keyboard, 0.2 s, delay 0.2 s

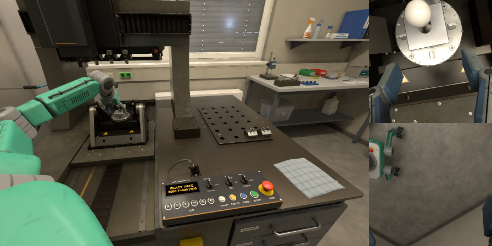R 563 145 -204, 0 100 0, 71 0 -71, 116. L -365 349 770, -8 86 50, 99 0 15, 70. Base. Head 45 28. Camera 467, 0 48 88, 100 0 0

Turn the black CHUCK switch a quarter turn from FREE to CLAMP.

-
